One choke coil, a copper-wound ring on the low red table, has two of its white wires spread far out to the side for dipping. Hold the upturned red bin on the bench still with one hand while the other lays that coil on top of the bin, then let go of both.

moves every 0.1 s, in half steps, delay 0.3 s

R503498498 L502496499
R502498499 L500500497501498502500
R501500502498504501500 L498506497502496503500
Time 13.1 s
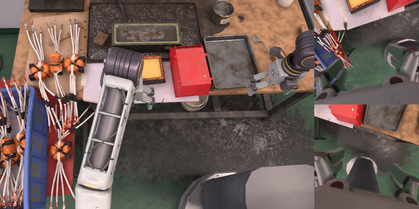C569 R606673332500600500600500506112e702631303 L491672316500600500600500505112e477647222

R499502508495508504500 L493518495504492505500
R500506516493512508500 L489530496506488508500
R500510523490516510500 L482544494509484511500
R499514528486520511500 L477556493513478513500
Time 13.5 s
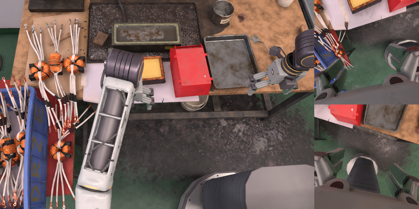C569 R606673333499600499600501504112e702631303 L490673316499600501600501507112e476648221

R498516532484524512500 L473568491514474514500
R496518534484526515500 L470574491514472517500
R497520535484526515500 L470576491515470519500
R499520534484528515500 L471578489516472518500e503534465
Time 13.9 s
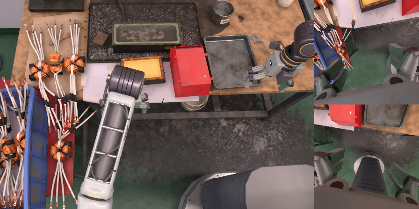C569 R605677339491599491599508490112e702635305 L486685315490599508597508522112e475656216

R498520532484528515500 L471578489515472516500e504524469
R498518532482526516500 L469582489516470518500e505522473
R496520534481526515500 L470582491516470518500e504522476
R496520531483528514500 L473578491515472519500e503516485
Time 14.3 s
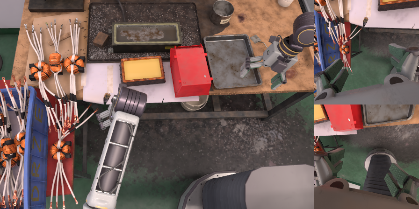C569 R604681347477596481594516469112e703642306 L479702313475596514588517544112e476666209

R496522531484528515500 L470578491515472519500
R498520530484526515500 L471578489515472516500
R498522530484526515500 L470578488515472516500
R498522530482528516500 L469578489516472518500
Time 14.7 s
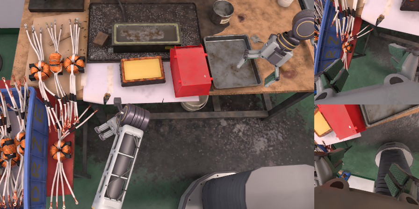C569 R603686354462589475583520447112e703649307 L471722312458589517573522565112e477671203

R498524530482528516500e506530501 L467576490515470519500
R498524530483528514460 L467576490514470517500e494466553
R498524527483526514460 L464572490515472516500
R497528525484526515460 L462574487515472516500
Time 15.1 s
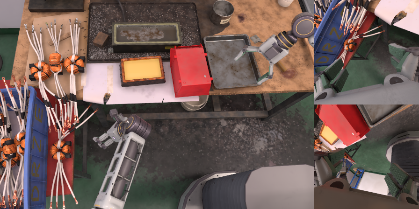C569 R602692361447580472567520429112e705657308 L464740310443581516553521582112e476670204

R497528525484528515460 L460568488514472517500
R497530525482528516460 L459562489514470517500
R500534526482528516475 L454558490515470516500
R499538524484528515500 L450554491516470518500
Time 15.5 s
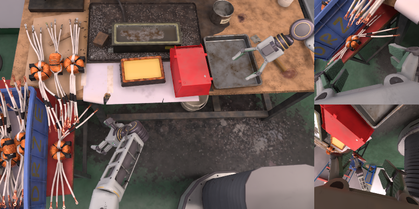C569 R601698368433570475549516414072e707664307 L455757308430571510530517594112e475663217

R499544521484526515500e503536495 L444548490515472516500
R498550517484524512500 L439540490514474514500
R500550513487520510500 L438530493513478513500
R501548507490516510500 L444522493509484508500e512538521
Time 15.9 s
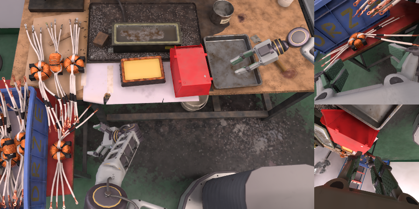C569 R600707374421558481528508404036e709673306 L445771307420560500506508599112e479661238

R502538503495512507500 L457512493504492505500e504536502
R503524500497506502500 L472506494e503522500
R502510499 L488500497501500502500e504510505
L496496498e502506503
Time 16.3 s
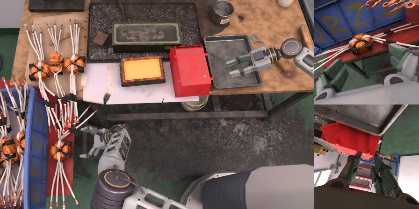C569 R600719377415551488515500401036e710681304 L431779305416553492491501600112e482667247

hold
hold
hold
hold
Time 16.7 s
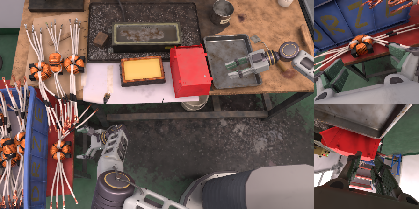C569 R600722377414550489513500401036e710683303 L429780305415553491490500600112e483670247

hold
R505494496 L503492498
hold
R503494498 L500492497
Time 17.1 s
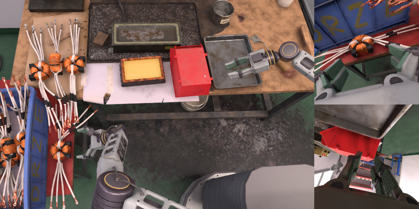C569 R600722377414550489513500401036e710683303 L429780305415553492490500600112e483670246

hold
R500496497
hold
R496502495 L498498497
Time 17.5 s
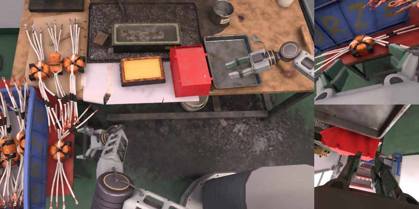C569 R600721377414550489513500401036e711683303 L429779305415553492490500600112e482670246

R489508493 L491502495500500503500
R476520486 L477508490501500507500e505522503
R465530482 L466514486499500511500e508536504
R460534478 L457518481498500514500e511544507
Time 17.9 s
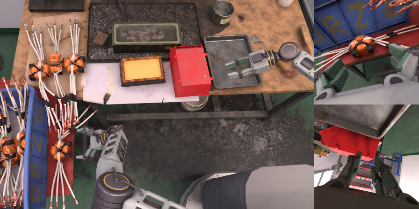C569 R599722376414550489513500401036e710683303 L428779304415552492490500600112e482670246

R462528481 L454518483500502516500e512546506
R469520486 L456514486499502511500e511542501
R475512491 L460508488499502506500e508532501
R482508494 L464504493e508522504
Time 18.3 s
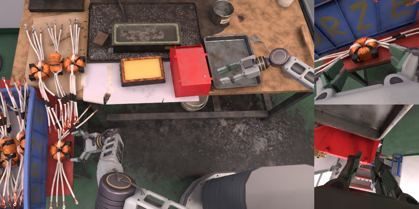C569 R591729373414550488513500401036e706686303 L419784301411545491490500599112e483676246

R486506496 L466500496501500502500
R493502498 L473498495
L482496496
L492496499
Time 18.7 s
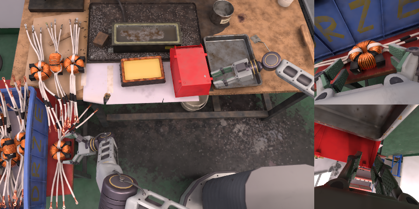C569 R586732372414550488513500401036e702688303 L410787299409541491491500600112e485683246

hold
hold
R502496499500498500473 L502496499500500500460
L502494499500500500460
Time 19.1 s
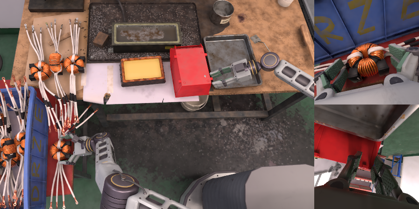C569 R585733372414550489513500401036e701688303 L407787299409540491490500600112e486684247

L502494499500500500460
R503496498 L502496499500502500465
hold
hold
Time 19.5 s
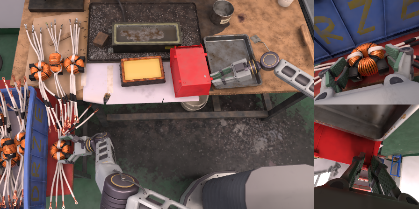C569 R585733372414550488514500401011e700688303 L407787299409540491490500600095e486684247

hold
L496498495
L496492495
L498482494
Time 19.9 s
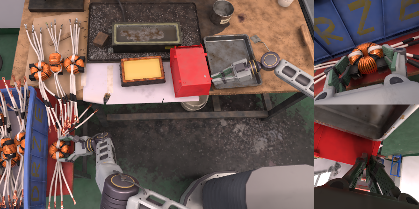C569 R585733372414550488514500401009e700688303 L407786299409540492491500600089e486684246

L501472492500498500500
L509466488
L514468486
R503496498 L514472489
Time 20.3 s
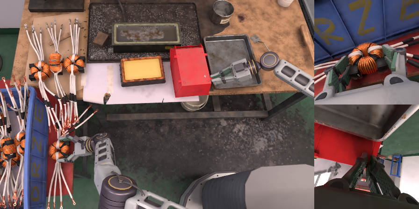C569 R584733372414550488514499401009e700688303 L407785299409541492491500600089e485683245

L509480493
L503488495
hold
hold
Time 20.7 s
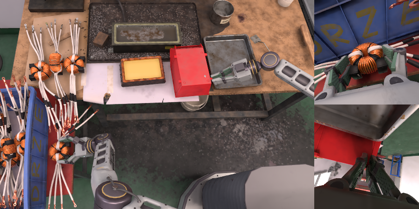C569 R585733372414550488514500401009e701688303 L409780297409541492491500600089e482679240

R503496498
R503496498501502502515
hold
R503496498500500500500
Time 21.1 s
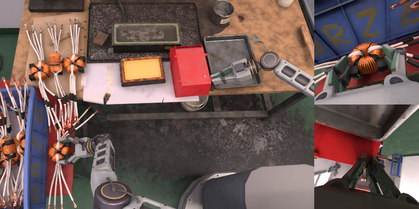C569 R585733372414550488514499401009e700688303 L409780296409541491491500600089e481678240

hold
R500496497
R500502497
R500506500500500500485
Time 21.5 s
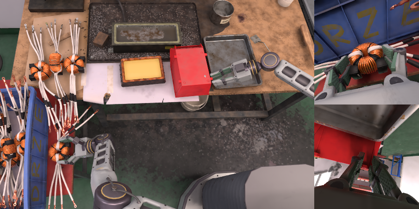C569 R585733372414550488513500401024e701688303 L409780296409541491491500600089e481678240

hold
R500500497
hold
R503496498
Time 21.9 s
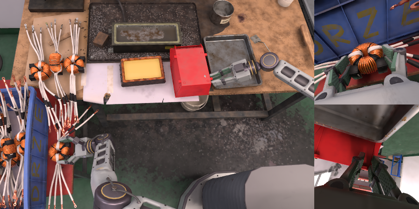C569 R585734372414550488513500401015e700689303 L409780296409541491491500600089e482678240

hold
hold
hold
R509492498501500502540
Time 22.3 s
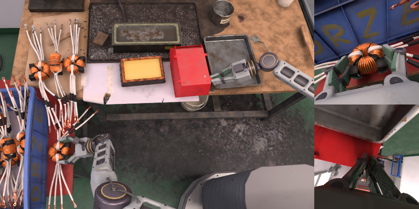C569 R584734372414550488513500401007e700689303 L409780296409541491491500600089e482678240

R512486499502500499540
R504474499503500488538
R493462498504498476500
R490464497503500472500
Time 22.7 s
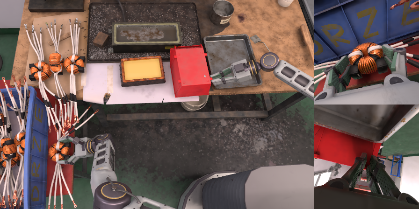C569 R585734372414550489513500401019e701689303 L409780296409541491491500600089e481678240

R492472496509496473500
R496482498532474485500e471492502 L504492499
R500490497554450501500e475542491
R503498498561442510500e478566485
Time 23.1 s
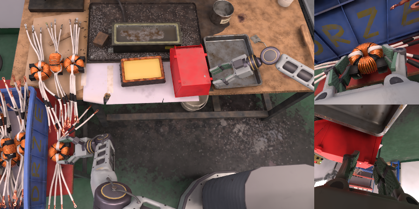C569 R584727372424564490514501401050e699680306 L409780296409541491491500600089e481678240

R502496499561442510500e474560483
R500496497560444509500e473546485
R502498496560444509500
R503498498559444510500
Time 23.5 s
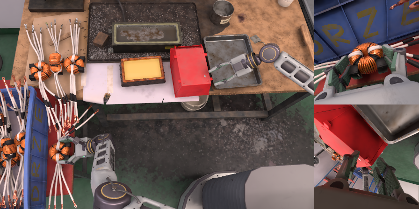C569 R584726372427568490546537420050e696685305 L410780296409541491491500600089e481678240

R502496499559446510500
R500496497557446508500
R498500497545458505500
R492504496528476503500
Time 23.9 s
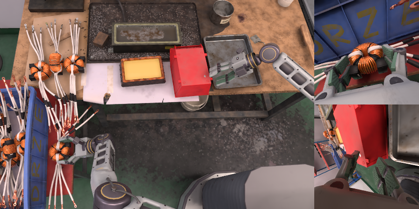C569 R583726372427568490567567469050e693691303 L409780296409541491491500600089e481678240

R489510496512488503500
R486510496504496502500
R486510496
R489508496
